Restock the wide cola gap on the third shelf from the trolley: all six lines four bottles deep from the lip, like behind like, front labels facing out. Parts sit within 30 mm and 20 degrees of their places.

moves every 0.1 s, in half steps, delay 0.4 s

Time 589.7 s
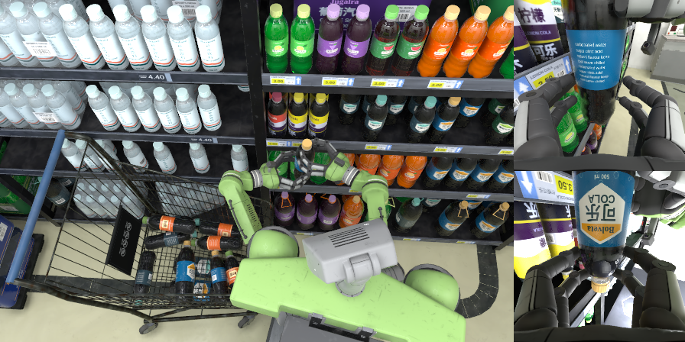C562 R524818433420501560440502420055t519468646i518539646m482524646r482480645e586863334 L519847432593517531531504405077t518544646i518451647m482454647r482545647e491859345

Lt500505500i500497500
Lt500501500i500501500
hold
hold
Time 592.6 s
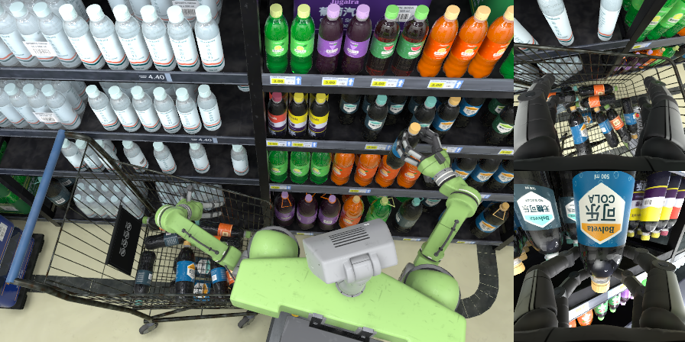C562 R608798433458500591409499459055t519468646i518539646m482524646r482480645e607856333 L426876410520582553596493474126t518573647i518427647m482426647r482573647e476856344

R622482510504538499500 L495500495
R610486513507536498500
R584490525504528499500
R549494542504516501500
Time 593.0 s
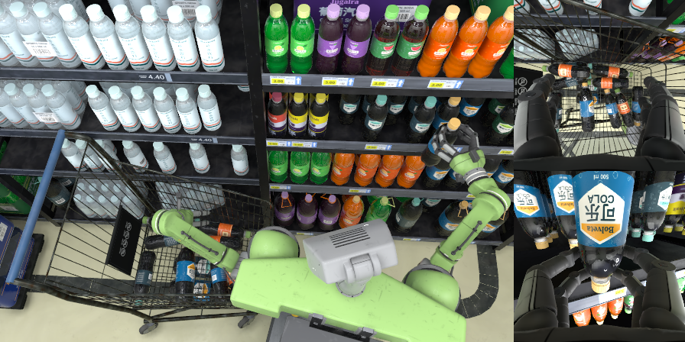C562 R635793433479503598402499479055t518468646i518539646m482525646r482480645e616850334 L415879400504590544600500492126t518573647i518427647m482426647r482573647e475857344

R520494557502508501500
R505496564
R501496565
R501498565
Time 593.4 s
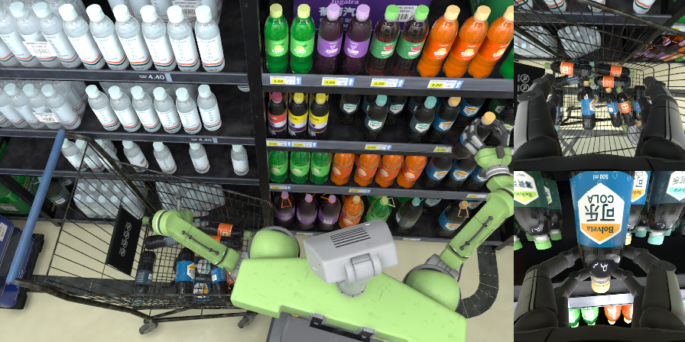C562 R660790437503500600400500503055t518468646i518539646m482524646r482480645e622847339 L414879400503590543600500493126t518573647i518427647m482426647r482573647e475857344

R500510552
R500528531
R499544512 L499498496
R498544501
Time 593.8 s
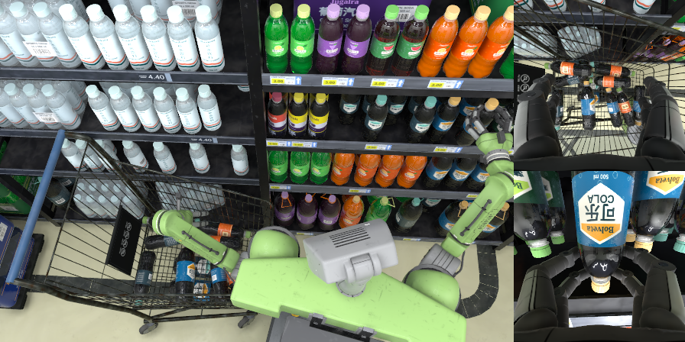C562 R662790449505500600400500505055t518468646i518539646m482524646r482480645e623844345 L414879400503590543600500493126t518573647i518427647m482426647r482573647e475857344

R499538496
R499528496
R499516496
hold
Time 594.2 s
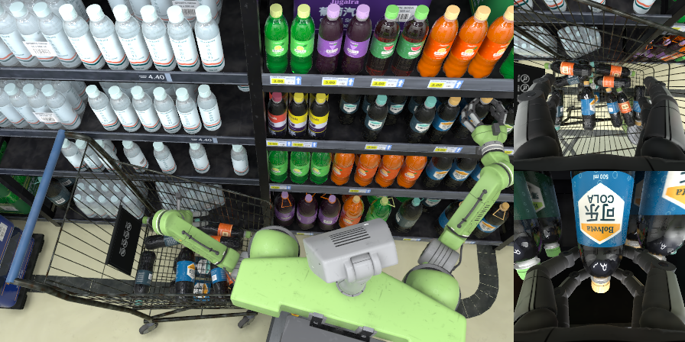C562 R662796457506500600400499506055t518468646i518539646m482524646r482480645e622845348 L414879400503590543600500493126t518573647i518427647m482426647r482573647e475857344

hold
hold
hold
R502498499500500500500
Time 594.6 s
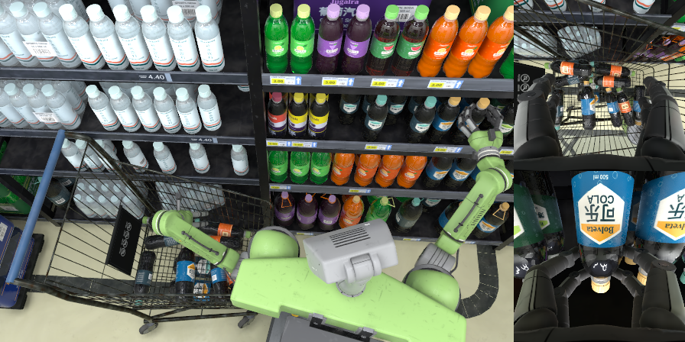C562 R662802457506499600400500506055t518468646i518539646m482525646r482480645e621849346 L414879400503590543600500493126t518573647i518427647m482426647r482573647e475857344

hold
hold
hold
R499496496
hold
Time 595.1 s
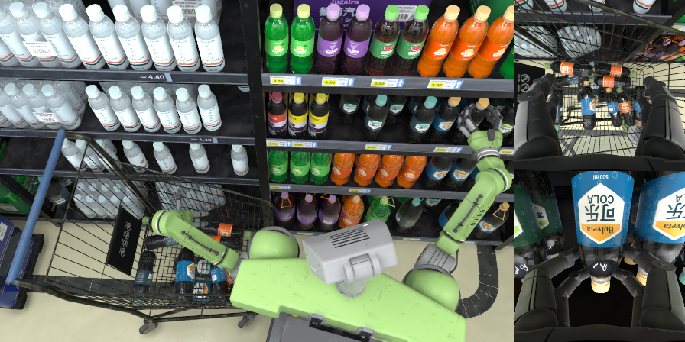C562 R662802457506499600400500506055t518468646i518539646m482525646r482480645e621849346 L414879400503590543600500493126t518573647i518427647m482426647r482573647e475857344

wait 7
R499498498t500523493i500466491m500469487r500527488 L496510501497508503500t500496500i500504500m500504500r500496500
Rt500504500i500494500m500494499r500505499 L489522501496518507500t500490500i500510500m500510500r500490500
Rt500499500i500501500m500501500r500499500 L484536504495530511500t500489500i500511500m500511500r500489500
Rt500499500i500501500m500501500 L479546507496538514500t500491499i500510499m500510499r500490499
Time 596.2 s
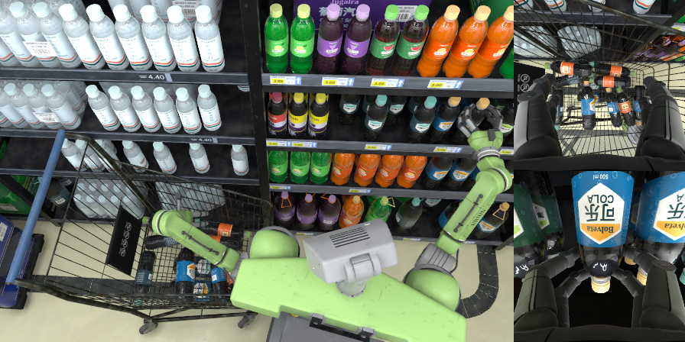C562 R662802457506499600400500506055t518468646i518539646m482525646r482480645e621849346 L414879400503590543600500493126t518573647i518427647m482426647r482573647e475857344

Rt500499500i500501500m500501500r500499500 L478556511495546517500t500494499i500510499m500510499r500490499
Rt500499500i500501500m500501500r500499500 L478562513492550521500t500495500i500511500m500511500r500489500
Rt500496500i500503500m500507500r500492500 L477562515489550524500t500494500i500511500m500512500r500488500
R502500494t500496500i500503500m500510500r500486500 L480558513489550526500t500493500i500505500m500505500r500495500
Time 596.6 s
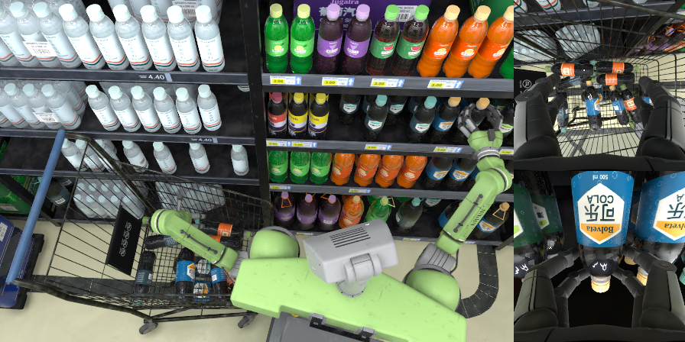C562 R662801457506499600400500506060t518465646i518541646m482527647r482478646e621849346 L412885401504592540597506477108t518562647i518438647m482438647r482562647e471860346

R502502478t500498500m500508500 L480554511489550526500t500492500i500504500m500505500r500495500
R501502459t500501500i500501500r500492500 L480552511489550526500t500499500m500502500r500498500
R496496439500500500500 L483552510487550525500t500494501i500517499m500517499r500483499
R483494431498498499500i500499500 L484550506487550525500t500501500i500501500m500501500r500499500
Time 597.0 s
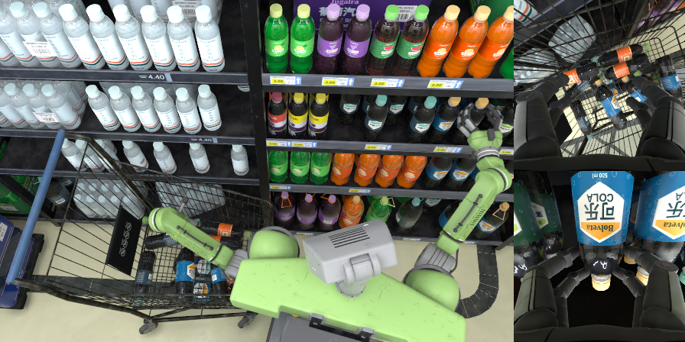C562 R662801457506499600400500506064t518463646i518543646m482530647r482475646e621849346 L408896403504594534584515448090t518556647i518450647m482449647r482551647e468865348

R452500439494494500500i500497500 L483552508486550527500t500498500i500499500m500499500r500501500
R417508455490488499500i500496500 L482556512486548527500t500498499i500493500m500493500r500507500
R391514474484482498500i500495500 L482560520486548527500
R378518490482480497500i500495500 L484560527489550526500
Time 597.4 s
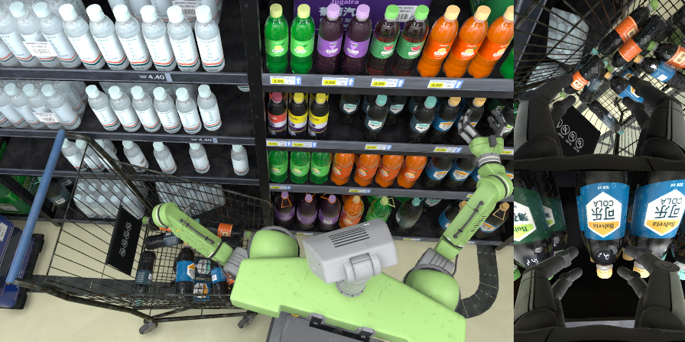C562 R661802450506499600400500506067t518462646i518545646m482537647r482463646e620851341 L403908406498597525556522420077t518550647i518457647m482457647r482543647e467869352

R374520497482478499500i500496500 L489556532492546523500
R375522495482478499500 L494550531493540519500
R384518493482478499500 L495538526496530515500
R400516496484482498500 L499524518497520510500
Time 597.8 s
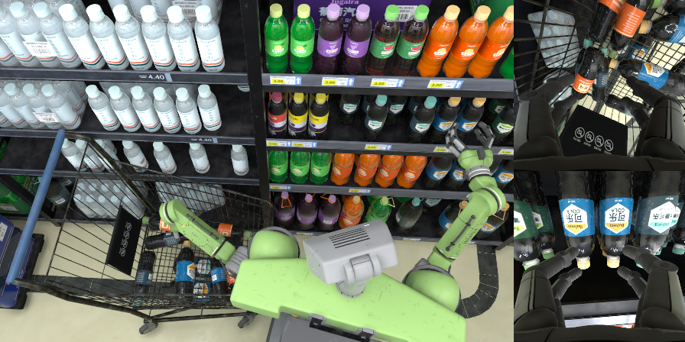C562 R643804440497508600400501497062t518462646i518541646m482537647r482463646e611854335 L399922409486598517515519403075t518546646i518455646m482455646r482545646e469874354

R424512496488486499500 L501512511498512506500
R451508497492490500500 L501504504
R474502497
R490502497498496499500
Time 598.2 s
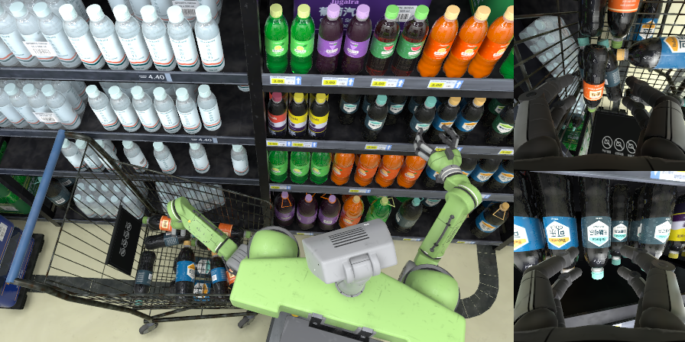C562 R618808439484520597401500483060t518462646i518538646m482537647r482463646e604854334 L397932416479596516487514402076t518546646i518454646m482454646r482546646e469875356

hold
hold
hold
L497516503
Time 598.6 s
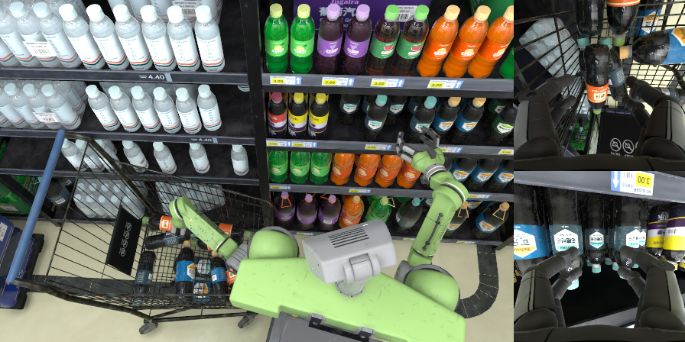C562 R608810439479525595402500478060t518462646i518538646m482537647r482463646e602853334 L397933417478596516483513402076t518546646i518454646m482454646r482546646e469875356

L492538508502500501500
L486560515
L483570516
L484568514
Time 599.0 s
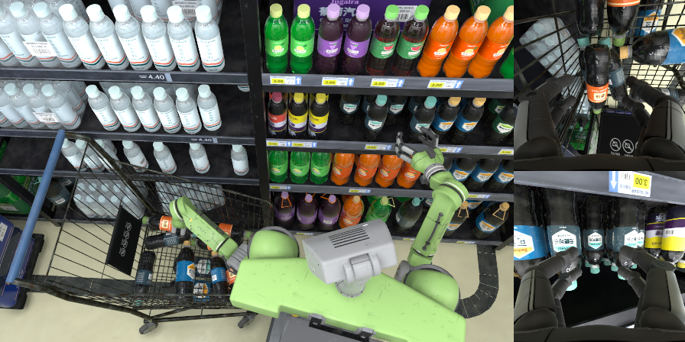C562 R608810439478525594403500477060t518462646i518538646m482537647r482463646e602853334 L396933417478596517483513402076t518546646i518454646m482454646r482546646e469875357

L487560511502500501500
L489548509
L492540506
L493532504
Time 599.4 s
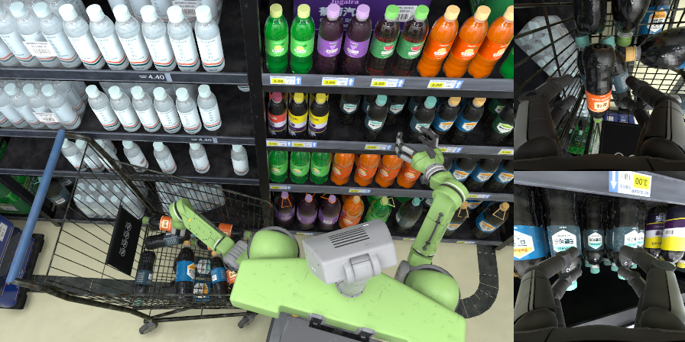C562 R608810439478525594403500477060t518462646i518538646m482537647r482463646e602853334 L393946420478596517483514402076t518546646i518454646m482454646r482546646e464873361

L495526503
L498514501
L500504500
hold
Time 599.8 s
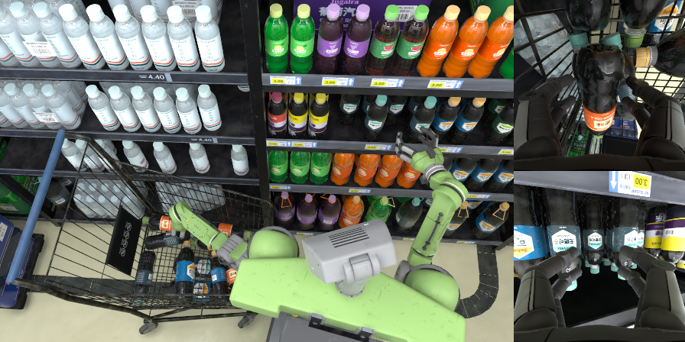C562 R608810439478525594403500477060t518462646i518538646m482537647r482463646e602853334 L391956422478596518483514402076t518546646i518454646m482454646r482546646e461871364

hold
R501498496 L501498498t500497500i500503500m500503500r500497500
L500500500498498499500t500491500i500509500m500509500r500491500
Lt500487500i500512500m500512500r500488500
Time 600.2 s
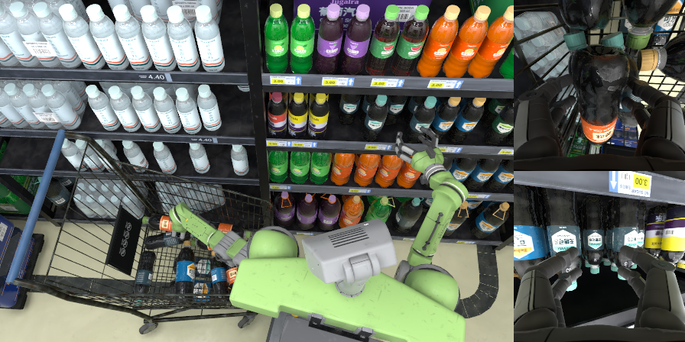C562 R608810439478525594403500477060t518462646i518538646m482537647r482463646e602853334 L390960423478596518483514402076t518546646i518454646m482454646r482546646e458869366

L501498498500500500500t500488500i500512500m500512500r500488500
Lt500488500i500512500r500501500
Lt500494500i500509499m500510499r500491499
Lt500481495i500529492m500531492r500470492
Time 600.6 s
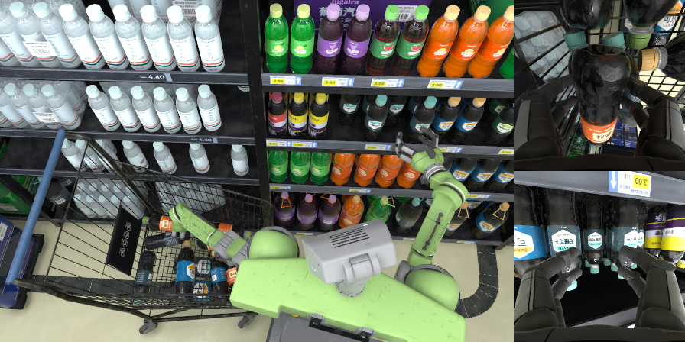C562 R608810439478525594403500477060t518462646i518538646m482537647r482463646e602853334 L390960423478596517484514402065t518540646i518459646m482460646r482540646e458868366

Lt500467488i500546480m500547480r500452480
Lt500463485i500550476m500552475r500448476
L501496498t500465486
L502482499
L505466497r500451478
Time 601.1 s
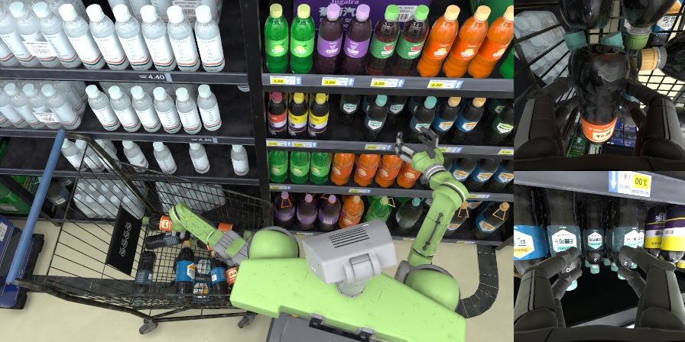C562 R608810439478525594403500477060t518462646i518538646m482537647r482463646e602853334 L390960423478596517484513402052t518535647i518466647m482464647r482536646e457868367

L505450497
L504440495
L506422493
L508408492
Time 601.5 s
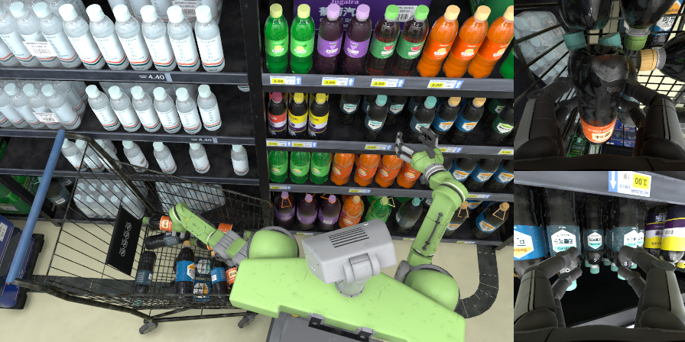C562 R608810439478525594403500477060t518462646i518538646m482537647r482463646e602853334 L390960423478596517484513402050t518532646i518467646m482464646r482535646e458869366

L510402492
L511408491
L508424494
L504446495e502502499
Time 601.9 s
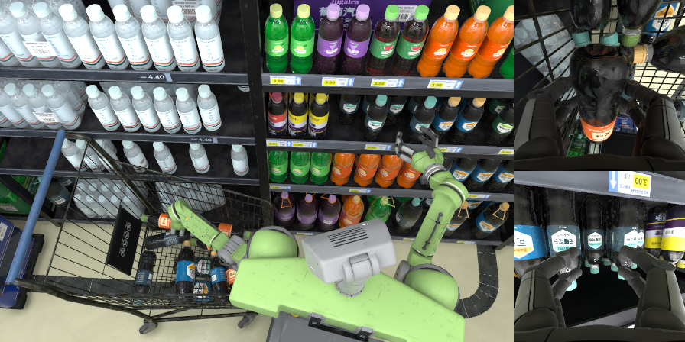C562 R608810439478525594403500477060t518462646i518538646m482537647r482463646e602853334 L392949422478596517484514402049t518532645i518467646m482464646r482535646e463872362

L501468496e499504502
Re499496498 L501486498
hold
hold
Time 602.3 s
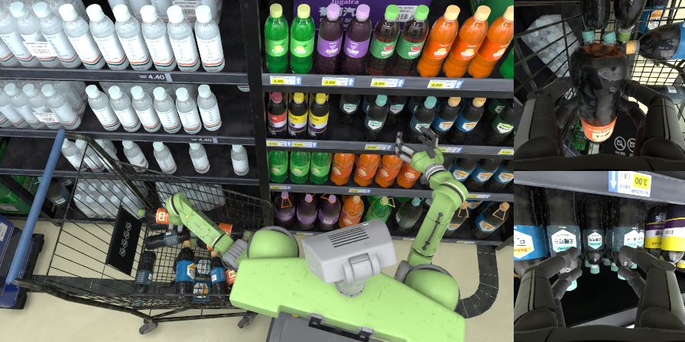C562 R608810439478525594403500477060t518462646i518538646m482537647r482463646e602853334 L394931420478596517484514402049t518532645i518467646m482464646r482535646e466872359

L515498483502502492500
L527500468503502482500
L543506456503504472500
L554512455504506462500e495508480
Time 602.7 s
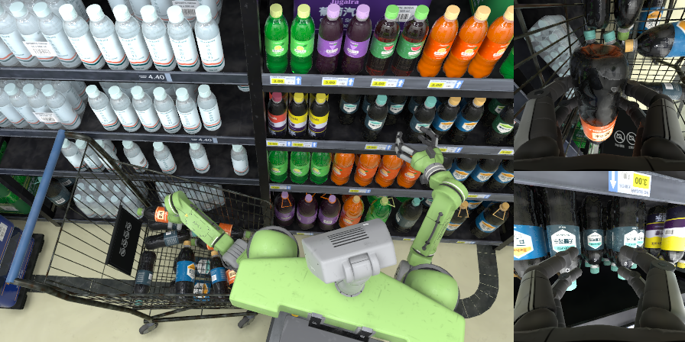C562 R608810439478525594403500477060t518462646i518538646m482537647r482463646e602853334 L394928420478596517484514402049t518532645i518467646m482464646r482535646e466872359

L571524461505506452500
L584528473504508447500
L600528473503508445500
L607528471503508445500
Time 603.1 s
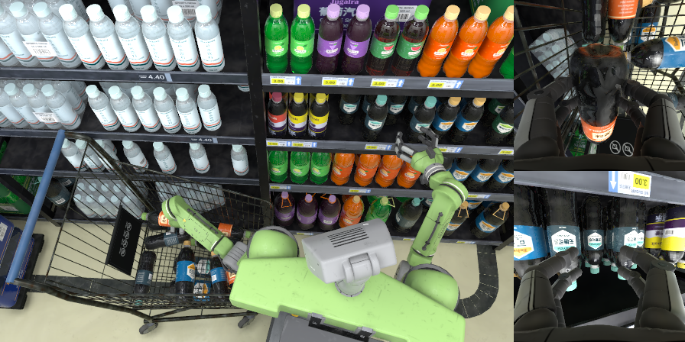C562 R608810439478525594403500477060t518462646i518538646m482537647r482463646e602853334 L399929415491598519484517403049t518532645i518467646m482464646r482535646e466873357

L609530480505506445500
L601528496503504449500
L584522510503502459500
L567520520504502470500
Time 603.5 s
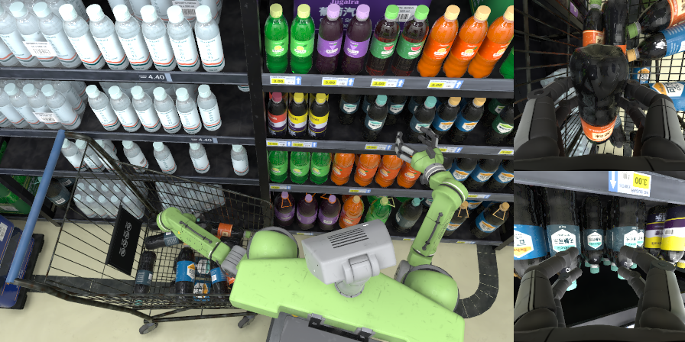C562 R607810439478525594403500477060t518462646i518538646m482537647r482463646e602853334 L417935409527594521487525404049t518532645i518467646m482464646r482535646e465873354

L543528516
L525538507505502491500i500549476m500549478r500451480
L515546500
L509550498
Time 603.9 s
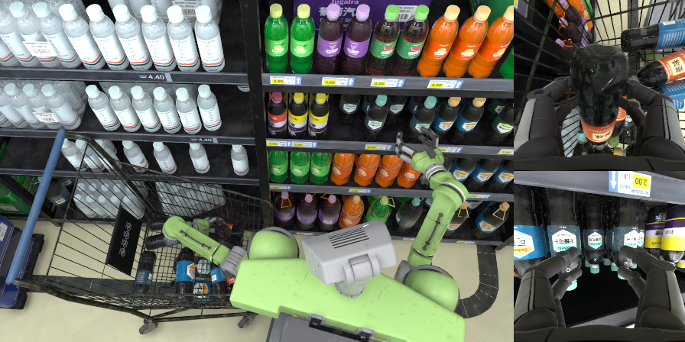C562 R608810439478525594403500477060t518462646i518538646m482537647r482463646e602853334 L440942408560577521495530405050t518533646i518466646m482465646r482535645e464873354

L505546497i500550475r500455482
L504540495i500550474r500458483
L502526492m500547480r500461485
Li500550476m500546480r500460483
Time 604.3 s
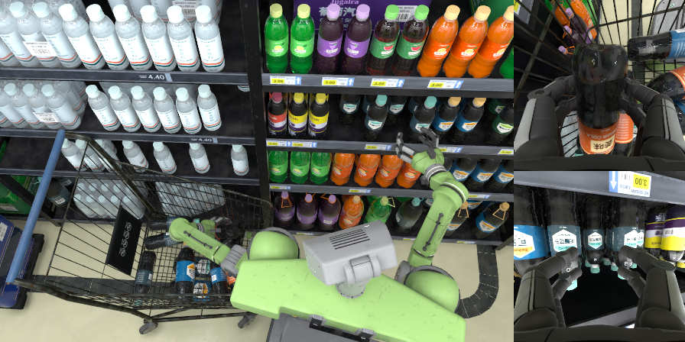C562 R608810439478525594403500477060t518462646i518538646m482537647r482463646e602853334 L444948410563575523496533406050t518533646i518467647m482466644r482532644e464874356

L506518493497500495500
hold
hold
hold
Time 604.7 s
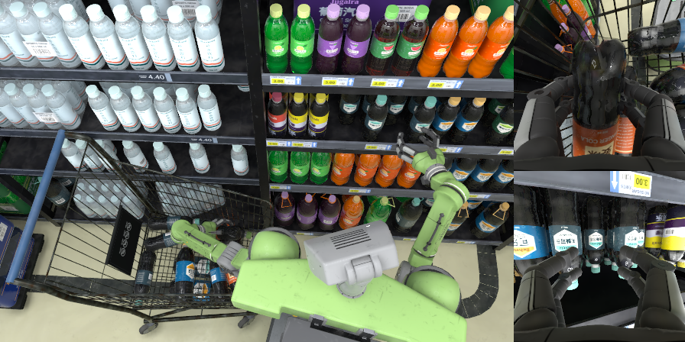C562 R609810438478525594403500477060t518462646i518538646m482537647r482463646e602853334 L444954411563574523495533406049t518531645i518466647m482467644r482526643e460872358

L496498499500500500500
hold
hold
hold
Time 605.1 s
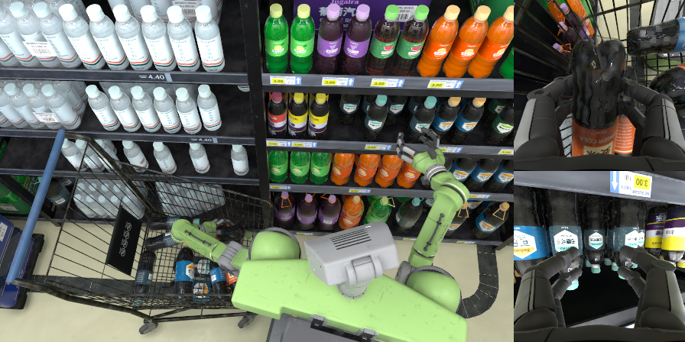C562 R609810439478525594403500477060t518462646i518538646m482537647r482463646e602853334 L444954411562575522494532405049t518530645i518465647m482467644r482526642e461873358

hold
L499496498500500500500
hold
Lr500460481
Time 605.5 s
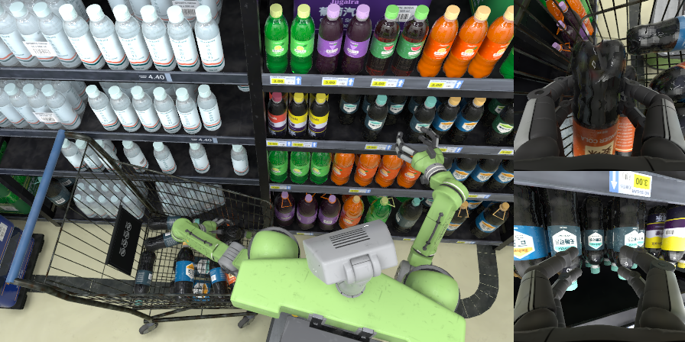C562 R608810439478525594403500477060t518462646i518538646m482537647r482463646e602853334 L443954411561576521493532405049t518531645i518465647m482467644r482526643e462873358

hold
L501496498500500500500
hold
L501496498
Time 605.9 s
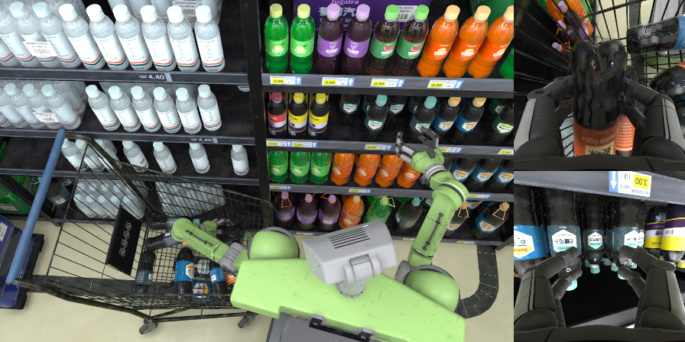C562 R608810439478525594403500477060t518462646i518538646m482537647r482463646e602853334 L443953411561576521493532406049t518531645i518466647m482468644r482526644e463874357

hold
L501500498t500473491i500544481m500541485r500464484
Lt500488497i500520495m500518496r500484495
Lt500501500i500500501m500500501r500500501
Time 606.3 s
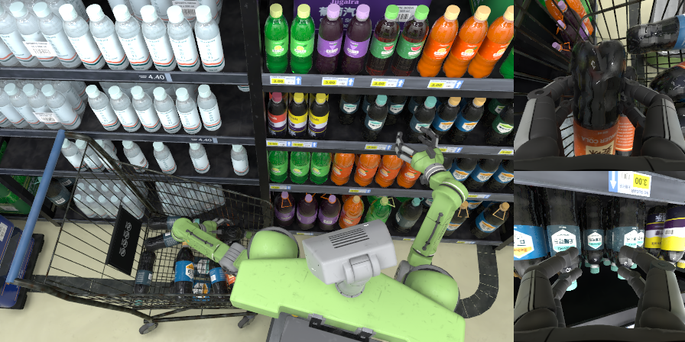C562 R608810439478525594403500477060t518462646i518538646m482537647r482463646e602853334 L443953411561577521492532406049t518531645i518466647m482467644r482526644e463874357

Li500499500m500499500r500501500
Lt500501500i500499500m500499500r500501500
Lt500501500i500499500m500499500r500501500
Lt500503500i500497499m500497500r500504500
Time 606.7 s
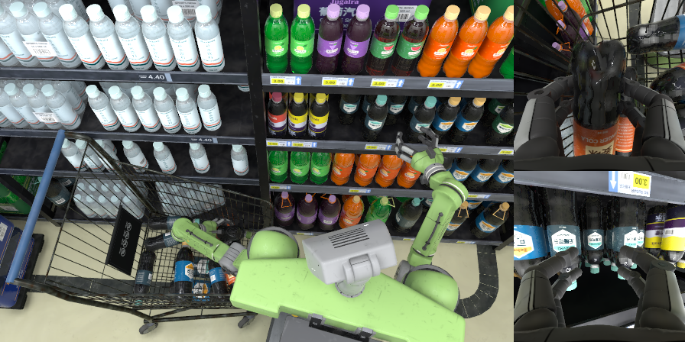C562 R608810439478525594403500477060t518462646i518538646m482537647r482463646e602853334 L443953411561577521493532406050t518531645i518465647m482467645r482527644e463874357

Lt500511501i500491499m500490501r500515501
Lt500514501i500490499m500489501r500520501
Lt500508501i500494499r500521501
Li500499500r500519501
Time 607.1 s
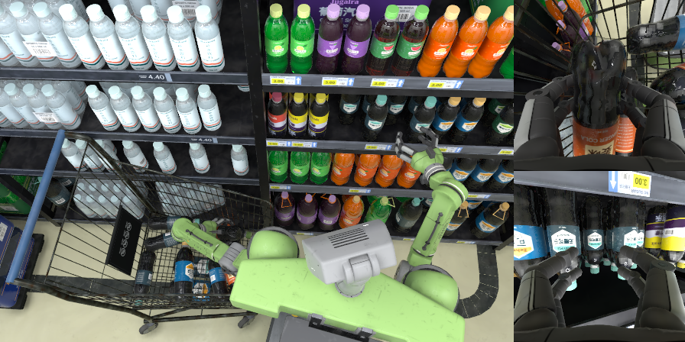C562 R608810439478525594403500477060t518462646i518538646m482537647r482463646e602853334 L443954411561576521493532406056t518535645i518462648m482464645r482529645e463874357

Lt500499500m500501500r500517500
Lr500514500
Lr500507500
Lm500502500r500494501
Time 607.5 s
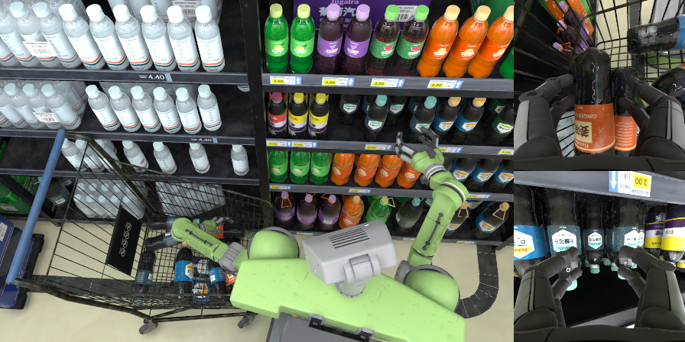C562 R608810439478525594403500477060t518462646i518538646m482537647r482463646e602853334 L443953411561577521493532406078t518547646i518453647m482453646r482540645e463873357

Lr500490501
Lr500488501
Lr500488501
Lm500503501r500488500
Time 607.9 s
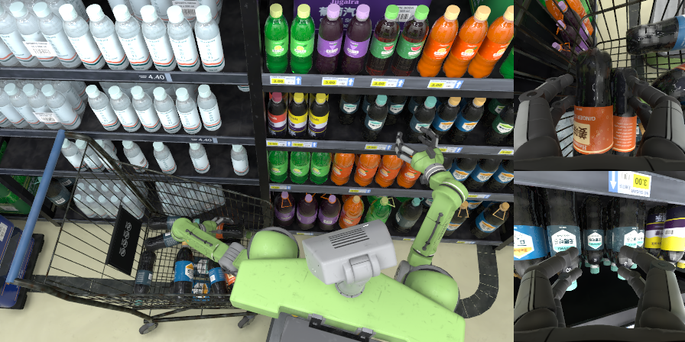C562 R608810439478525594403500477060t518462646i518538646m482537647r482463646e602853334 L443953411561576521493532405076t518546646i518454647m482452646r482557646e463874357

L505510497502500499500r500488500
L510522494504498495500m500504501r500488500
L510524494
Lm500506500r500489501
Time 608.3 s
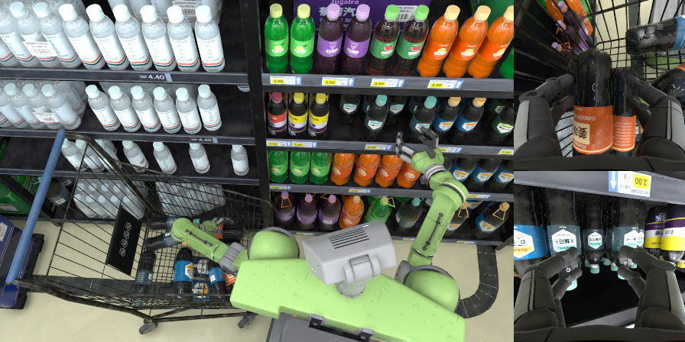C562 R608810439478525594403500477060t518462646i518538646m482537647r482463646e602853334 L443953411561577521493531405076t518546646i518454647m482452646r482551647e463873357

L498502499m500507500r500487501
L485480496502500499500m500502499r500495501
L475462491
L470448488r500505500
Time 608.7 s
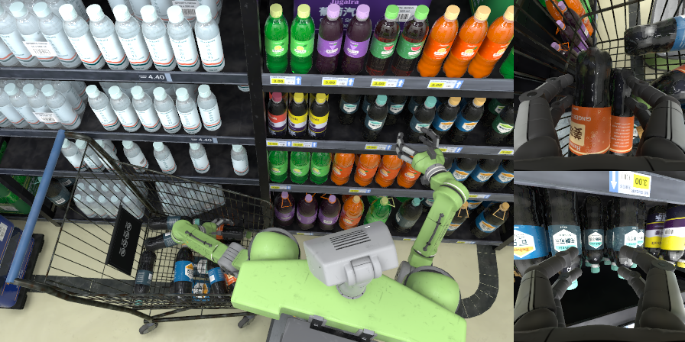C562 R608810439478525594403500477060t518462646i518538646m482537647r482463646e602853334 L444955409562576521494532405076t518546646i518454647m482451647r482550646e461873358

L467434485499498502500m500499500r500506500
L458422487498494508500m500498500
L446442492492488521500
L436480499487480534500
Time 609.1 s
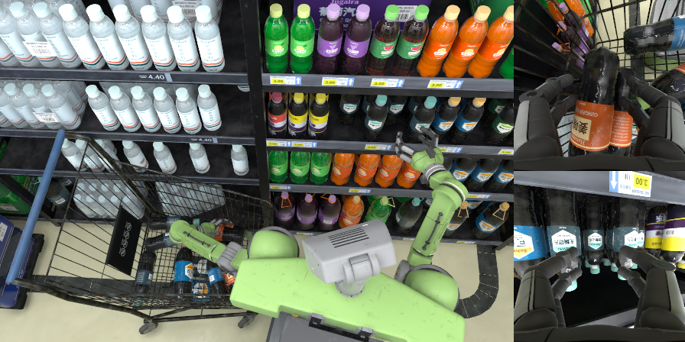C562 R608810439478525594403500477060t518462646i518538646m482537647r482463646e602853334 L441953409562575522494532405076t518546646i518454647m482456646r482540647e461873357

L430508506484474543500
L429520508484476550500
L432522506484476552500
L439522504486476552500
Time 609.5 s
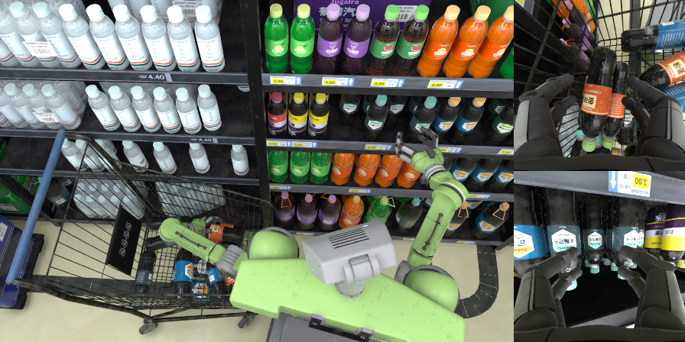C562 R608810439478525594403500477060t518462646i518538646m482537647r482463646e602853334 L432940407556580523497530405076t518546646i518454647m482455646r482545647e462871354

L447524504486476552500
L451526505488476553500
L459530505488480551500
L465532507491484547500
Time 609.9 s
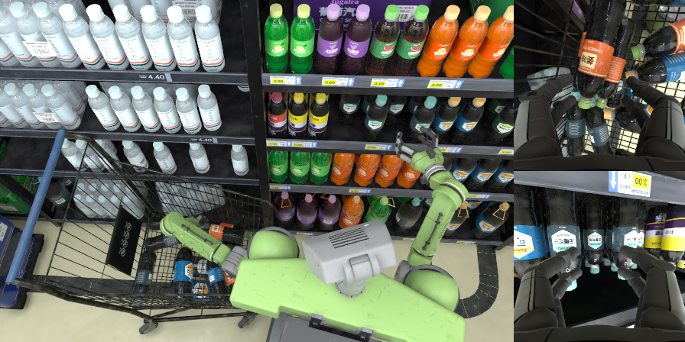C562 R608810439478525594403500477060t518462646i518538646m482537647r482463646e602853334 L416943408523595519506518402076t518546646i518454647m482454646r482545647e466874354

L476530506494488538500
L484524504497492528500
L491514502500496516500
L496506501502498509500
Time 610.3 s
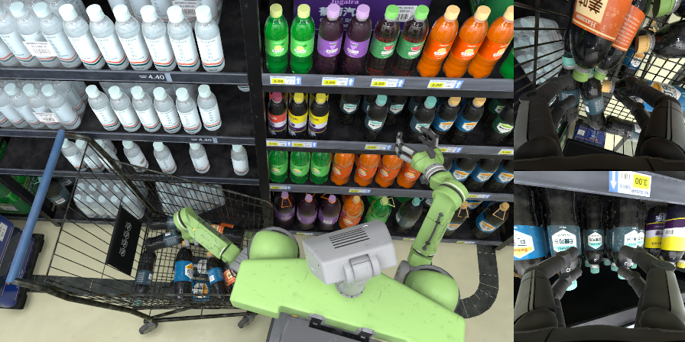C562 R608810439478525594403500477060t518462646i518538646m482537647r482463646e602853334 L405949409485598511517513402076t518546646i518454647m482454646r482545647e473877353

hold
hold
hold
L484490498
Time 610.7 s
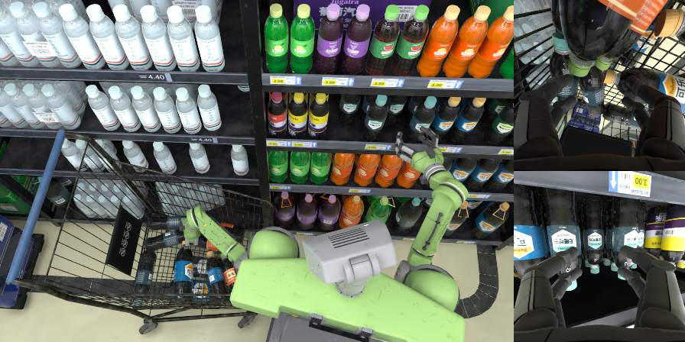C562 R608810439478525594403500477060t518462646i518538646m482537647r482463646e602853334 L400954410465594506520514403076t518546646i518454647m482454646r482545647e476879354

L462478496499498502500
L436466493499494502500
L418460490498492499500
L409456492500492500500
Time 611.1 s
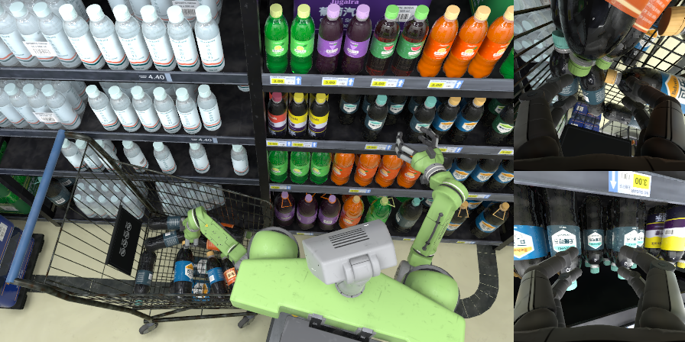C562 R608810439478525594403500477060t518462646i518538646m482537647r482463646e602853334 L400954410464593506520514403076t518546646i518454647m482454646r482545647e476879353

L415456491499492502500
L434464492499494502500
L456474494499496502500
L478486496
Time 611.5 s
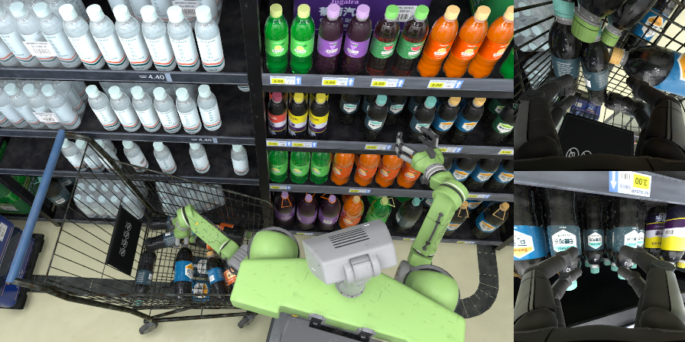C562 R608810439478525594403500477060t518462646i518538646m482537647r482463646e602853334 L387949409463593505524514404076t518546646i518454647m482454646r482545647e468875357

L493492496
L499496498
hold
hold
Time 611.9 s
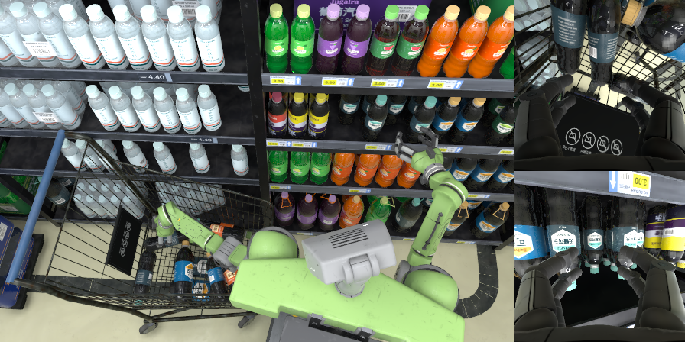C562 R608810439478525594403500477060t518462646i518538646m482537647r482463646e602853334 L372941408462593503528514405076t518546646i518454647m482454646r482545647e457869362

hold
R502504499 L501502498e499506502
R503516497e499516502 L501514498e499520502
R501532496e500532500 L502532499e499536502
R501546498e500546500 L502546499e499546502
